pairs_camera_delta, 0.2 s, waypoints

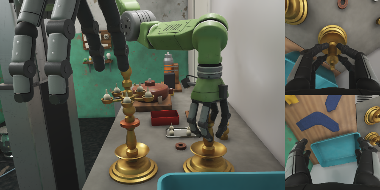R -67 -26 292, 6 96 27, 31 -27 91, 126, tips 18 -74 147, 18 74 147, -18 74 147, -18 -74 147. L 174 98 672, 5 96 26, 81 -20 56, 18, tips 19 18 146, 18 -16 147, -18 -17 146, -18 17 146. Base. Camera 391, -6 -96 -27

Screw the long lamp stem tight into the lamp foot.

R: position x=+0 y=+0 z=+0 | L: position x=+1 y=+5 z=+2 rotation rx=-1.4 ry=-26.0 rz=-7.2 grip=+2 thumb thumb_x=+0 thumb_y=+0 thumb_z=+1 index index_x=+0 index_y=-1 index_z=+0 middle middle_x=+0 middle_y=-1 middle_z=+0 ring ring_x=+0 ring_y=+1 ring_z=+0 | base forward=+0 left=+0 turn_left=+0.0
